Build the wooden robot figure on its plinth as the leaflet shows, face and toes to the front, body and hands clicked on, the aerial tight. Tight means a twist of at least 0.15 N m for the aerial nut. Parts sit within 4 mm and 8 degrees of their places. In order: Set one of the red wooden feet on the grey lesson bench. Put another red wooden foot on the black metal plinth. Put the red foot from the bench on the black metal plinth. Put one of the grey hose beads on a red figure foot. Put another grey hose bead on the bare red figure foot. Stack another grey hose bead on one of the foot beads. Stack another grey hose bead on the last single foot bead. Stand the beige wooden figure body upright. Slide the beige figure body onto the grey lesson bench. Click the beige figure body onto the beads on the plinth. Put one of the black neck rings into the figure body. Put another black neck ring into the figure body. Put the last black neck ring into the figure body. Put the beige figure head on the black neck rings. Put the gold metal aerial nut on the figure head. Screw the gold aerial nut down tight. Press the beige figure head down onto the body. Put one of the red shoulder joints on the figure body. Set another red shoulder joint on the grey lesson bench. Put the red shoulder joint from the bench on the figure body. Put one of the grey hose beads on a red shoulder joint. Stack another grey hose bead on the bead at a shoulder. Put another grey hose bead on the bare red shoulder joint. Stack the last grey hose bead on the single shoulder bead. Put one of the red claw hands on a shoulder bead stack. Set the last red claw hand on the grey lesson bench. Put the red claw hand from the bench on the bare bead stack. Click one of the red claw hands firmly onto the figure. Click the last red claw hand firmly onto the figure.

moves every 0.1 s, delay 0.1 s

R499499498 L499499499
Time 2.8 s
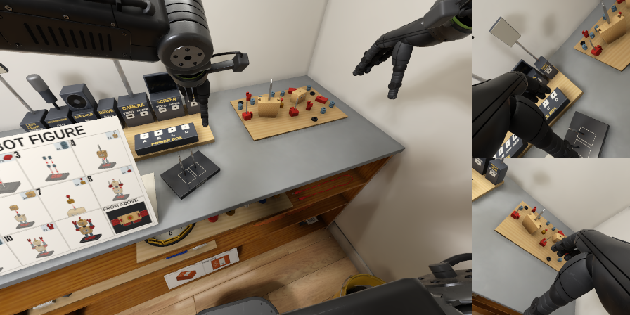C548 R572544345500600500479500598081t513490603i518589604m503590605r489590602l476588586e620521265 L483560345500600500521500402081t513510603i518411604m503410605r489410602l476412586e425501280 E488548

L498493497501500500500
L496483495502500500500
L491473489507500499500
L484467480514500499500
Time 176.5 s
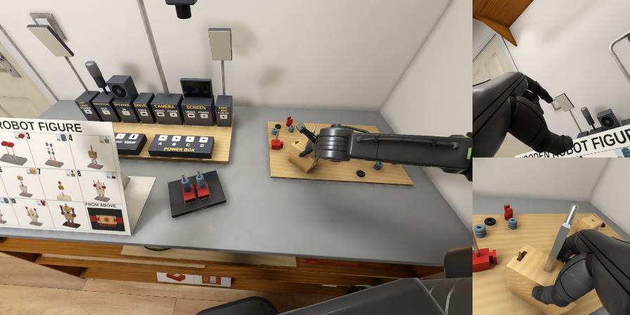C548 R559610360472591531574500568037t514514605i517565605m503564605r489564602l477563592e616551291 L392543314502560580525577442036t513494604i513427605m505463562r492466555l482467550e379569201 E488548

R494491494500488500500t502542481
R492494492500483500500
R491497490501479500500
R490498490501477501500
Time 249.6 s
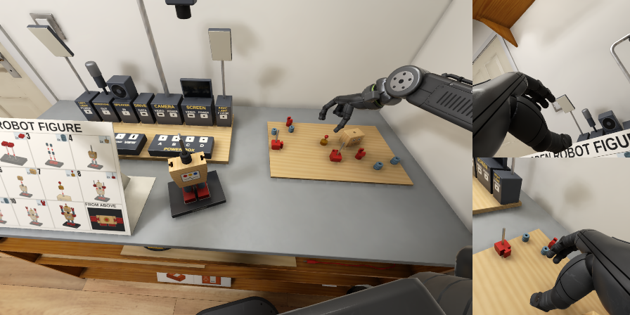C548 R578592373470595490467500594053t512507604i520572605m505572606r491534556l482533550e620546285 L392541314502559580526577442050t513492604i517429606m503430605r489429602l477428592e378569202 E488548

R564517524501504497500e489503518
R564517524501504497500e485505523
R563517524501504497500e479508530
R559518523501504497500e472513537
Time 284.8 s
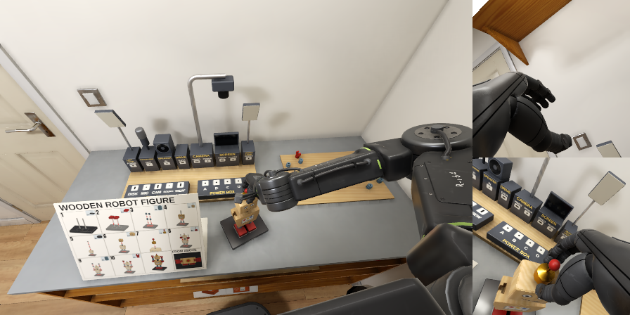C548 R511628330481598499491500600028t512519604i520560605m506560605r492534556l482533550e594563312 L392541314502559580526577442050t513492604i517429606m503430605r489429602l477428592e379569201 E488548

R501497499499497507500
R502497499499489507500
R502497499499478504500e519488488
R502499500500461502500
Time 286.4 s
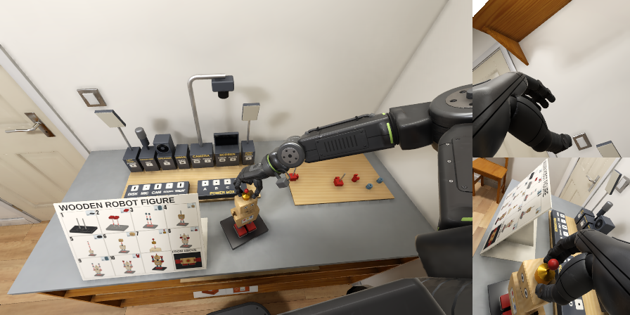C548 R510627330492597476405500531029t512519604i520560605m506560605r492534556l482533550e595545312 L392541314502559580526577442050t513492604i517429606m503430605r489429602l477428592e378569201 E488548

R499499500500480500500
R499500499500466500500e484519510
R499500499500450500500
R498500498500439501500e458518522
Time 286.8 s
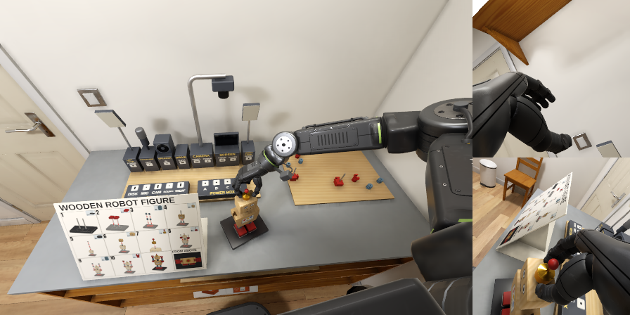C548 R511627330500597475400501502029t512519604i520560605m506560605r492534556l482533550e594551313 L392541314502559580526577442050t513492604i517429606m503430605r489429602l477428592e379569201 E488548

R497499498499436501500
R497499498499444501500e451504520
R498499498500457500500
R500499499500474500500
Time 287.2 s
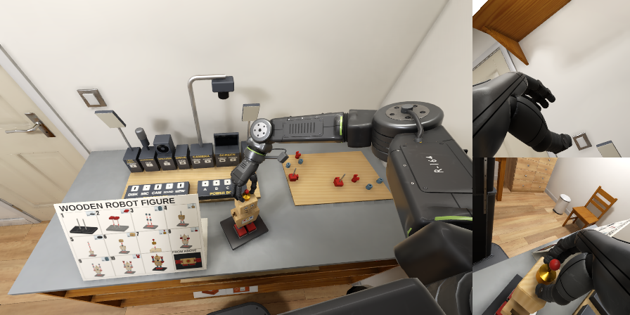C548 R510628330515597479421499439029t512519604i520560605m506560605r492534556l482533550e580557320 L392542314502559580526577442050t513492604i517429606m503430605r489429602l477428592e379569201 E488548

hold
hold
R502500499501499499500
hold
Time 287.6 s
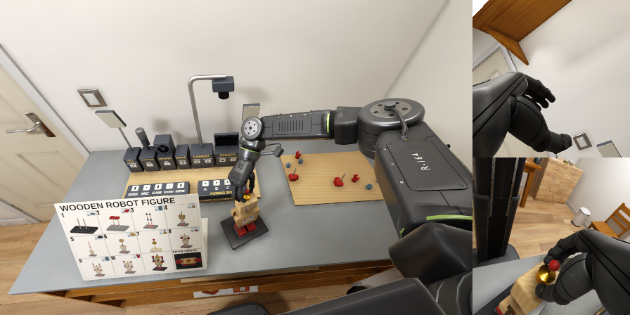C548 R510627330518597482432499427029t512519604i520560605m506560605r492534556l482533550e574557322 L392542314502559580526577442050t513492604i517429606m503430605r489429602l477428592e379569201 E488548

hold
Rt501500500i500499500m500499500
R500500499t501504500i500495500m500495500
R500500499i500495500m500495500
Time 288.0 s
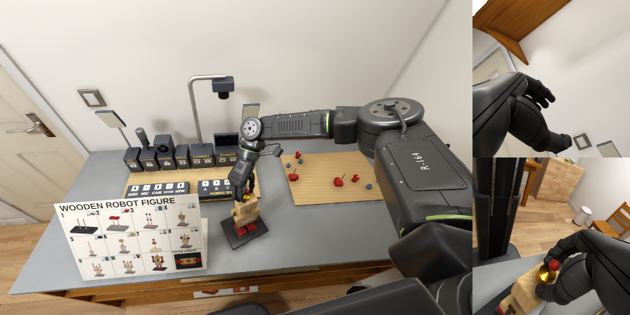C548 R510628330519597482432500427028t512519604i520559605m506560605r492534556l482533550e574557322 L392542314502559580526577442050t513492604i517429606m503430605r489429602l477428592e379569201 E488548

Rt500504500i500495500m500495500
R501499499500501500500t500503501i500499500m500494500
R501499499500506500500t500503499i500497499m500498499
R501500500500512500500t501508498i499495499m499496498r500500498l501500498
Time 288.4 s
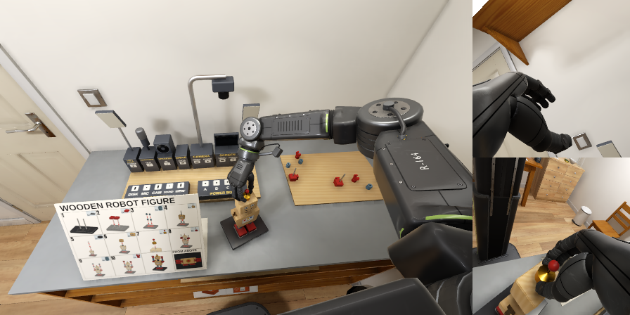C548 R510628330519597482432500427021t513522605i520556606m506555606r492534556l482533550e574557322 L392542314502559580526577442050t513492604i517429606m503430605r489429602l477428592e379569201 E488548

R502500500500522501500t501509497e519498494
R503500500500529501500i499496499r500500497
R503500499500534501500t501510498i499494499m500495499l500500498
R503500499500536500500i499494498m500495498r500500498
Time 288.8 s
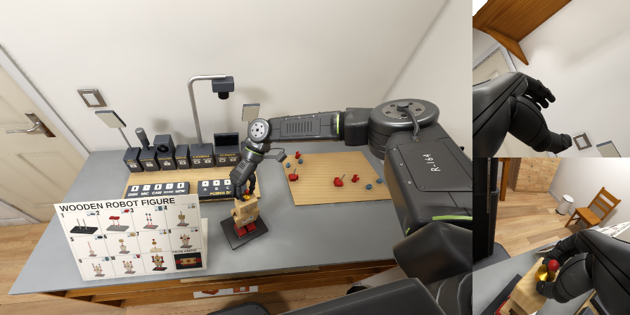C548 R510628330514597478416500446019t513523604i520555606m505555605r492533553l483533548e579556321 L392542314502559580526577442050t513492604i517429606m503430605r489429602l477428592e379569201 E488548

R503500499500537500500t501511497i499493498m500494498r500500498l500500498e528492488
R503500499500537500500t502513497i499493498r500500498l500500498
R503500499500537501500t502514496m500494498r500500498
R503500499500536501500r500500498l500501498
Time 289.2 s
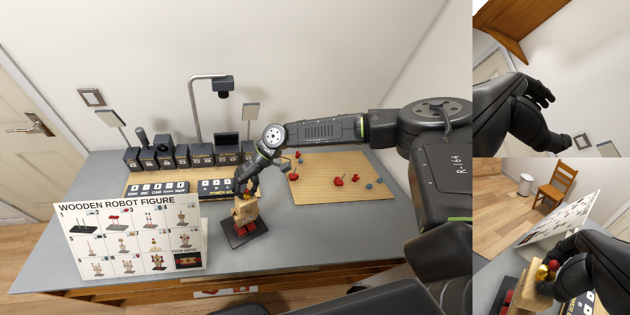C548 R510627330504597475401501485019t512523604i520554605m505554605r492533551l482533545e588553317 L392541314502559580526577442050t513492604i517429606m503430605r489429602l477428592e379569201 E488548

R503500499500536500500r500501498
R503500499500535500500e514483491
R503500499500531500500e510487493
R502500499500524501500
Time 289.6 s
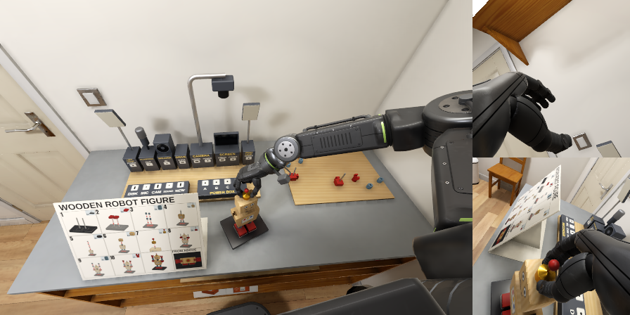C548 R510627330494597475403501526019t513524604i520555606m505555605r492534549l482534544e594548313 L392541314502559580526577442050t513492604i517429606m503430605r489429602l477428592e379569202 E488548

R501500499500515501500t501512497i499492498r500501499l500501499e502495498
R501500499
hold
hold
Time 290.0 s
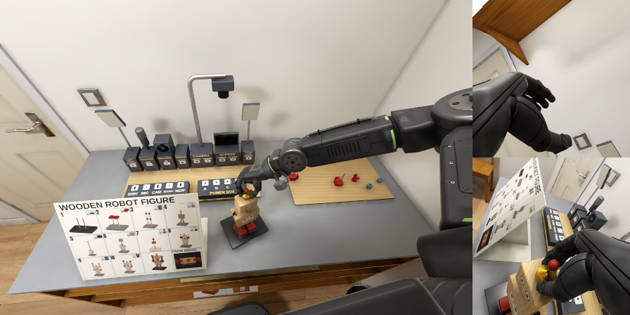C548 R510627330489597477409500542019t513523604i521554606m505555605r492535548l482535543e596545312 L392541314502559580526577442050t513492604i517429606m503430605r489429602l477428592e378569202 E488548

Rr499501499
hold
Rt501507499i499497499m500497499
R501499499500499500500t501500500i500500501m500499500r501499501
R501499499500495500500t500499500i500501500m500501500e504512498
R501499499500487500500t500499500i500501500m500502500
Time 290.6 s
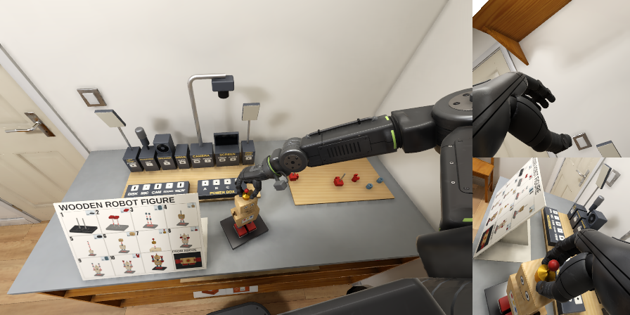C548 R510627330489597477409500542021t513522604i521555606m505555606r492535547l482535543e596545311 L392541314502559580526577442050t513492604i517429606m503430605r489429602l477428592e379569201 E488548

R500499499500475500500t500498500i500502500m500502500
R499498499500462500500t500497500i500503500m500503500
R498498499500452501500i500503499m500503500
R498498499499447501500t500499500e470520517
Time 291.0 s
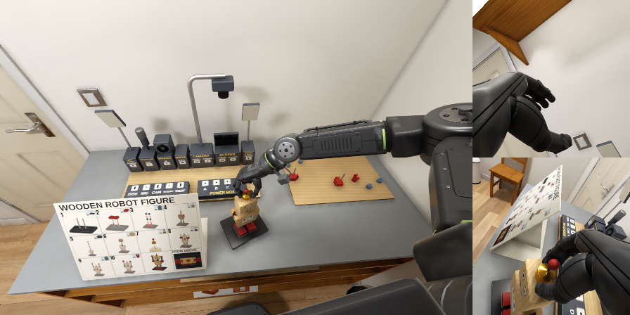C548 R510627330498597475401501513026t513519604i521558606m505558606r492535548l482535543e596552312 L392541314502559580526577442050t513492604i517429606m503430605r489429602l477428592e378569201 E488548

R497499499499445501500i500502500r500500502l500499501
R497499498500445501500r499500503l501498503e454508522
R498499498500449501500i499500500r499499503l500498504e454503520
R499500498500458500500r499499505
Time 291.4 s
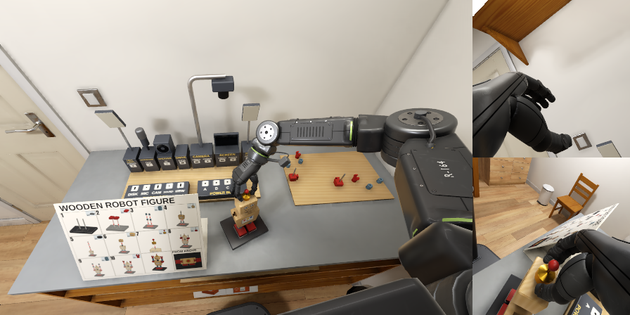C548 R510627330512597477412500453029t513519604i521561606m505560606r492535550l482534545e585559317 L392542314502559580526577442050t513492604i517429606m503430605r489429602l477428592e379569201 E488548

R500500498500470500500
Rr500501503l500500501
Rr500500502l501500501
Rl501500501
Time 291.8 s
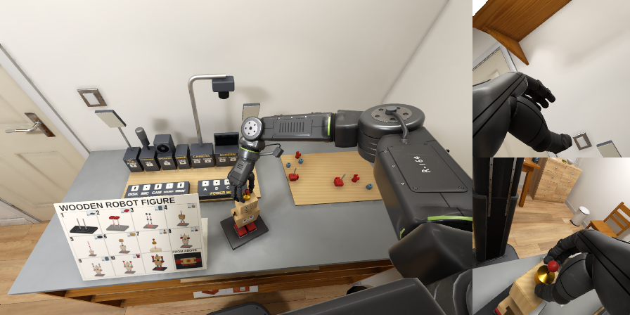C548 R510627330518597482431499427028t513519604i520560605m505560606r491534555l482533547e575559321 L392542314502559580526577442050t513492604i517429606m503430605r489429602l477428592e379569201 E488548

Rl500500501
Rl500500501
Rt500503500i500497500m500497500l500500502
Rt500505500i500495500m500494500
Rt500505500i500495500
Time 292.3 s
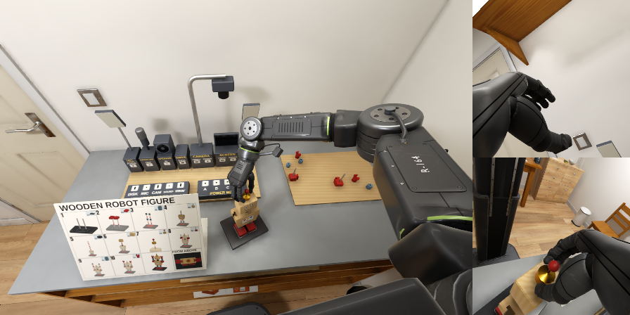C548 R510627330518597482432499427027t513520604i520559605m505559606r491533556l482533549e575559322 L392541314502559580526577442050t513492604i517429606m503430605r489429602l477428592e379569201 E488548

Rt500505500i500495500m500494500
Rt500502499i500499499m500498499
Rt501507498i499497499m500496498r500500499l500500499
Rt501513496i499494498m500494497r500500497l501500498
Rt501514496
Ri499493498m499493497l501500498
Rr500500498l500500498
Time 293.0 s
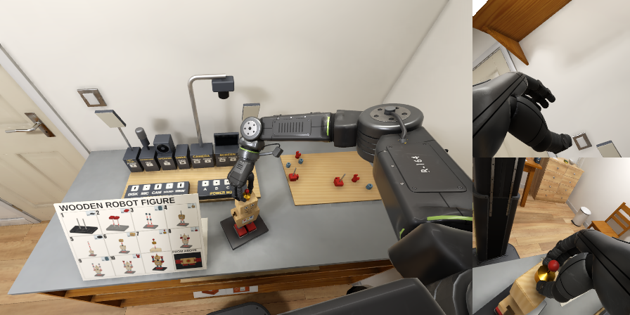C548 R510627330518597482432499427019t513523604i520555605m505555605r492533553l482533548e575559322 L392542314502559580526577442050t513492604i517429606m503430605r489429602l477428592e379569201 E488548

R501499499500501500500r500500498
R501499500500506500500r500500498l500500498
R502499500500514500500
R502499500501525500500r500500498l500501498e520496494
R503499500501534500500
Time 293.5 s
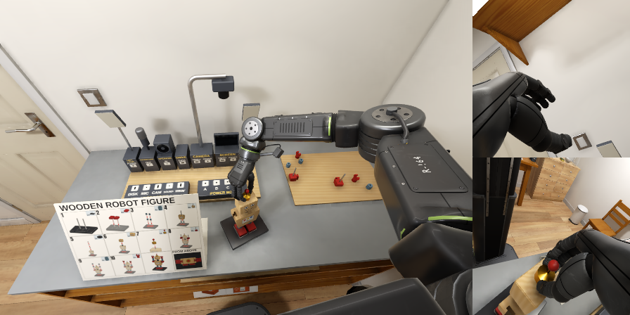C548 R510627330517597481428499431018t512524604i520555605m505554605r492533551l482533545e576559321 L392542314502559580526577442050t513492604i517429606m503430605r489429602l477428592e379569201 E488548

R503500500500539500500
R503500500500541500500r500501498l500501499
R503500500500542500500e531491485
R503500499500542500500
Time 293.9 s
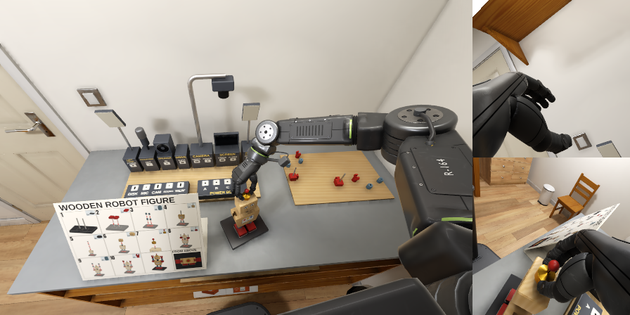C548 R510627330509597476406500465018t512524604i520555605m505554605r492533549l482534544e586557317 L392541314502559580526577442050t513492604i517429606m503430605r489429602l477428592e379569201 E488548

R503500499500542501500
R504500499500542501500
R504500498500542500500e515480490
R503500497500541500500e513485491
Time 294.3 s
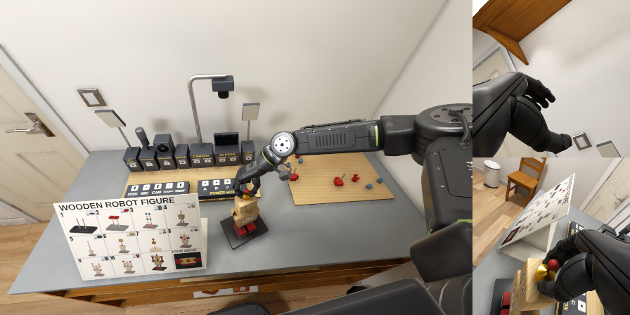C548 R510627330497597475401500513017t512524604i520555605m504554605r492534548l482535543e595553312 L392541314502559580526577442050t513492604i517429606m503430605r489429602l477428592e379569201 E488548

R502500496500540501500t502511497i499492498m501495498r500501499l500500499e516503488 Le500500501
R502500496500540501500e520525483
R502500497500541501500e518532484
R502500498501543500500
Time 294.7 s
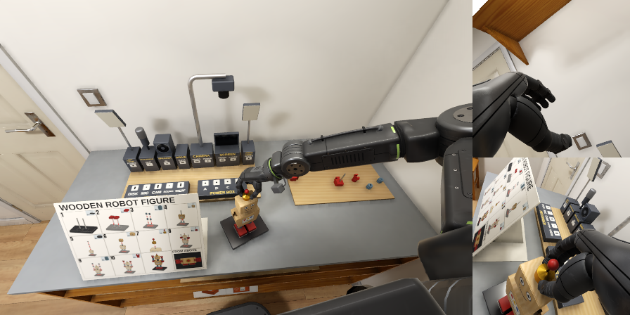C548 R510628330486597478417501555017t511524604i520555605m505554605r492535547l481535543e601552308 L392541314502559580526577442050t513492604i517429606m503430605r489429602l477428592e379569201 E488548

R502499499501544500500
R501499500501544501500
R500499500501544501500t504512497r500501500
R500499499501542500500e481520511
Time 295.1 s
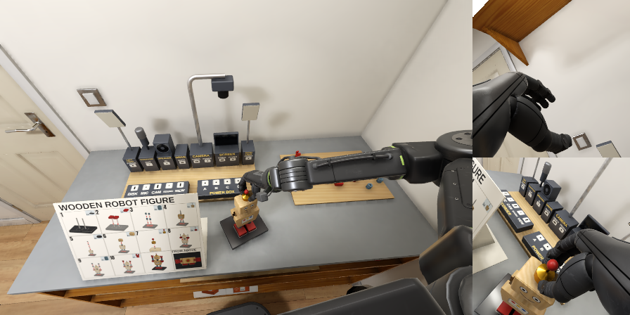C548 R510627330478597487452501588018t511524604i520555605m506554605r492535547l481535543e603562305 L392541314502559580526577442050t513492604i517429606m503430605r489429602l477428592e378569202 E488548

R501499498501537500500e478513514
R501499498501530500500
R501499499501519499500
R501499499501510499500
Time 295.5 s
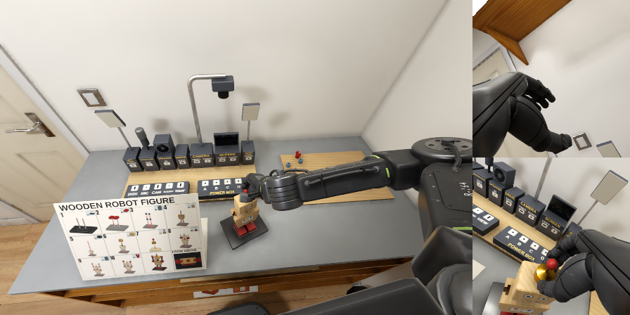C548 R510628329474596498493500600018t512524604i520555605m506554605r492536547l481535543e598568308 L392541314502559580526577442050t513492604i517429606m503430605r489429602l477428592e379569201 E488548

hold
hold
hold
R501498499500499500500t503509498i499493498m499496499
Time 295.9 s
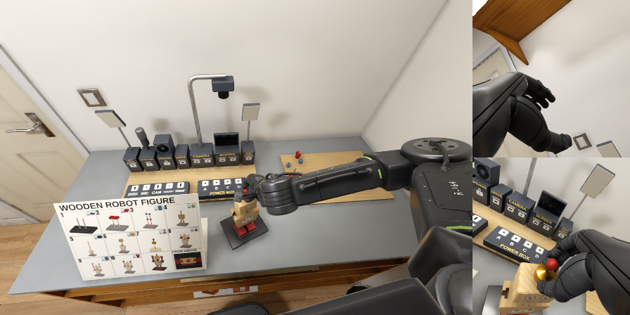C548 R510628330474597501502500600018t512524604i520555605m506554605r492536547l481535543e596569309 L392541314502559580526577442050t513492604i517429606m503430605r489429602l477428592e379569201 E488548

R501498500500497500500t501504499i499497499m500498499
R501498500500490500500t500499500i500501500m500501500
R501498500500480500500t500499500i500501500m501502500
R501498500500465500500t500498500i500502500m500502500
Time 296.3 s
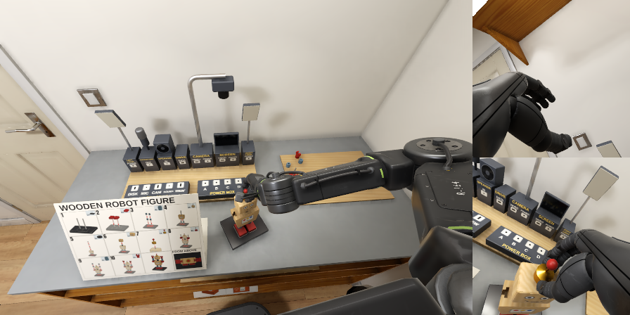C548 R510627330474597499496500600020t512523604i520557605m505554605r492536547l481535543e596568309 L392541314502559580526577442050t513492604i517429606m503430605r489429602l477428592e379569201 E488548

R501499501500453500500t500498500i500502500m500503500e520474489
R501499501500444500500t500497500i500503500m500503500
R500499501499442501500t500498500m500503500
R499497501499447502500r500500501l500500501
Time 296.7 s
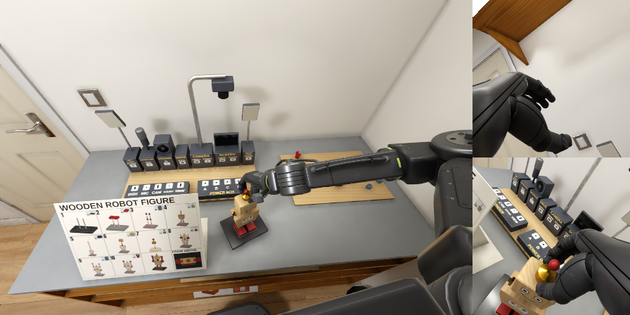C548 R510628330480597486446501584026t512520604i520559605m506558605r492536547l481535543e602562306 L392541314502559580526578442050t513492604i517429606m503430605r489429602l477428592e378569202 E488548

R499496503500454502500
R499497504501459502500r500500501
R499498504501457501500r500500501l500500501
R499498502500452501500r500498502
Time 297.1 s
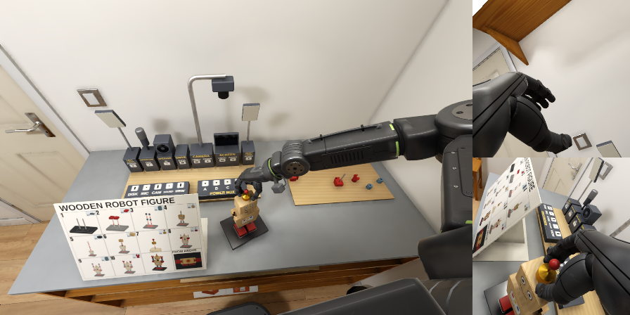C548 R511628330490597477411501545028t512520604i520560605m506560605r492536548l481535543e599549310 L392542314502559580526577442050t513492604i517429606m503430605r489429602l477428592e379569201 E488548

R498498499499446501500t500499500r500498503l501498503
R497497498499442502500r500499502l501499503e469524518
R497498498499440502500r500500502
R496499498499440502500r500500502l500500501
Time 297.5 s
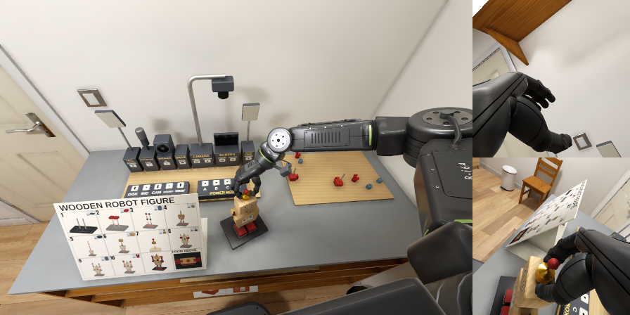C548 R510627331505597475401501486029t512519604i520560605m506560605r492534551l482534546e592556314 L392541314502559580526577442050t513492604i517429606m503430605r489429602l477428592e378569201 E488548

R497499497500446501500l500500501e453508520
R498500497500456500500r500500502l500500501e458501516
R500500497500471499500l500500501
R501500498500484499500r500500502l500500501
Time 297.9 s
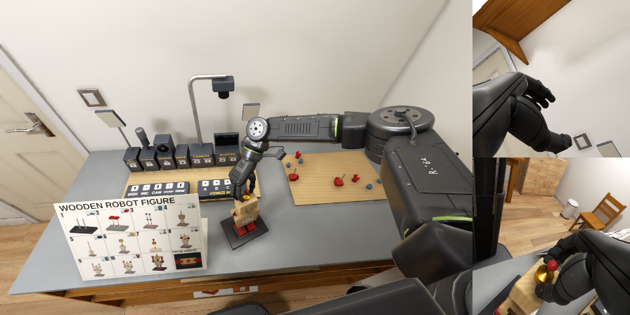C548 R510627330516597480425499433029t512519604i520560605m506560605r492534553l482534548e579559320 L392542314502559580526577442050t513492604i517429606m503430605r489429602l477428592e379569201 E488548

Rl500500501
Rr500500502l501499502
hold
hold
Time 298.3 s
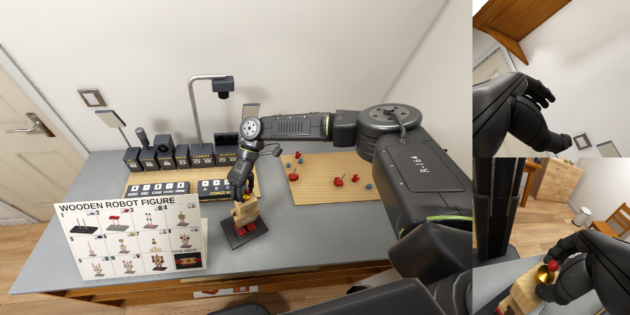C548 R510627330519597482432499427029t512519604i520560605m506560605r492534555l482533549e574559322 L392542314502559580526577442050t513492604i517429606m503430605r489429602l477428592e379569201 E488548

Rt500503501i500495500m500497501
Rt500504501i500494500m500496501
Rt500505500i500494500m500495500
Rt500506500i500494500m500494500
Rt500501500i499499500m500494500
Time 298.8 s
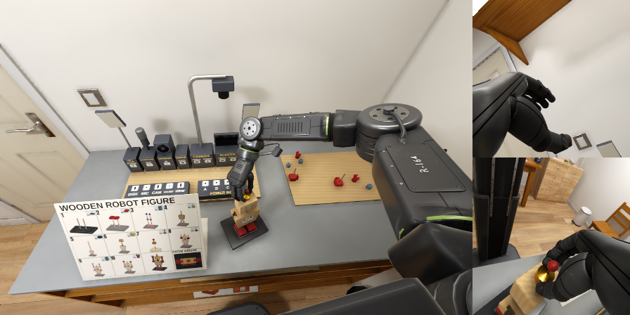C548 R510627330519597482432500427021t512522605i520556606m506556606r492534556l482533550e574559322 L392542314502559580526577442050t513492604i517429606m503430605r489429602l477428592e379569201 E488548

Rt501504499i499497499m500498499
Rt501510497i499494498m500497497r500500498l500500499
Rt501513496i499493498m499496497l500500498
Rt501510497i499494498r500500497
Rl501500498
R502499499501502500500i499493498r500500498l501500498
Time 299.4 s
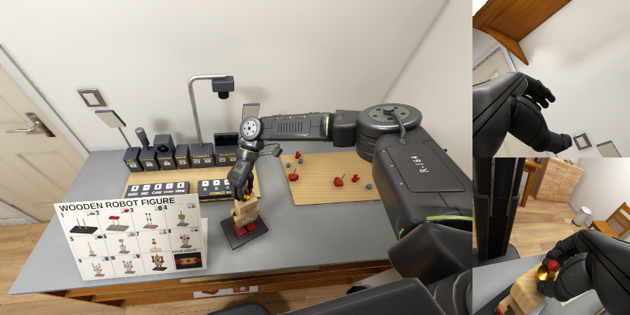C548 R510627330519597482432500427018t512524604i520555606m505555605r492534553l482533548e574559322 L392542314502559580526577442050t513492604i517429606m503430605r489429602l477428592e379569201 E488548

R502499499501508500500r500500498e506497499
R502499500500516500500t501510497r500500498l500500498
R503500500500527500500r500500498l500500498
R503500500500535501500r500500498e530495489
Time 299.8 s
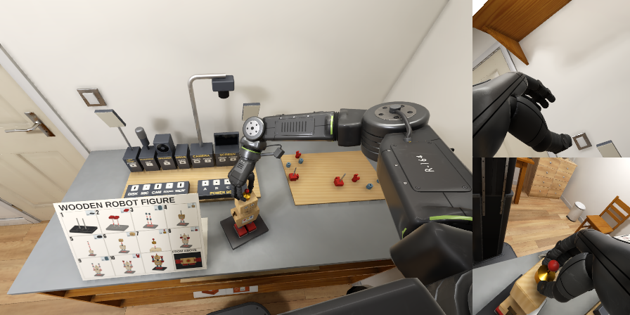C548 R510627330517597480424500434018t511524604i520555606m505554605r492534551l483533546e576558321 L392541314502559580526577442050t513492604i517429606m503430605r489429602l477428592e379569201 E488548

R504500500500540501500t503511497i499492498m500495498r499500498l500501498
R504500500500542501500t503513497m500494498r499501498
R504500500500542500500
R503500499500542500500t503512497r500501499l500501499
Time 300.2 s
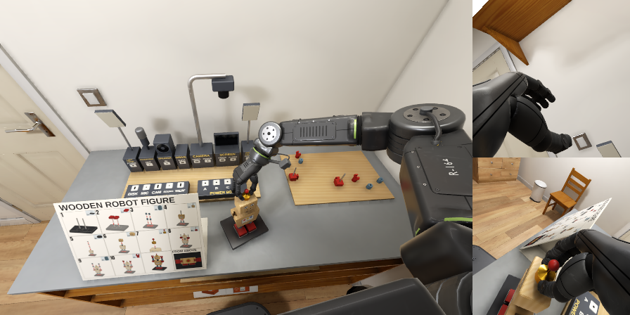C548 R510627330507597475404500473018t511524604i521555606m505554605r492534548l482534544e586556317 L392541314502559580526577442050t513492604i517429606m503430605r489429602l477428592e379569201 E488548

R503500499500543500500i498491497r500501499e523484487
R504500499500542501500
R504500499500541501500e513478491
R503500498500540501500e513486491
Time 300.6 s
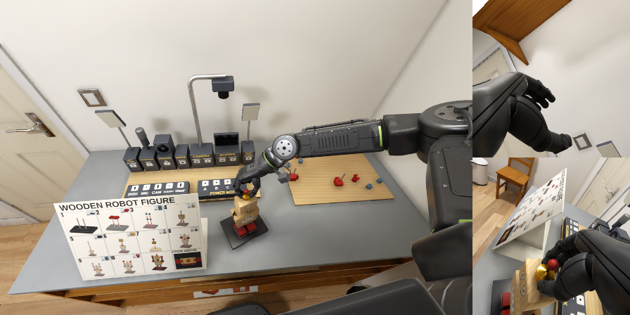C548 R510628331495597475402501521017t512524604i521555605m505554605r492535548l482534543e595552313 L392541314502559580526577442050t513492604i517429606m503430605r489429602l477428592e379569202 E488548

R503500496500539500500e517506487 Le499500500
R502500496500540501500
R502500497500542501500
R502500498501543501500
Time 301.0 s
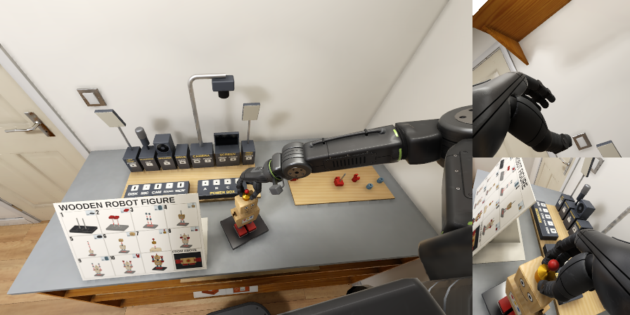C548 R510627330485597479421501561017t511524604i521555605m505554605r492535547l482535543e600551308 L392541314502559580526577442050t513492604i517429606m503430605r489429602l477428592e379569201 E488548

R502499499501543501500
R501499499501543501500
R501499499501543500500e489523505
R501500499501542500500e480517512
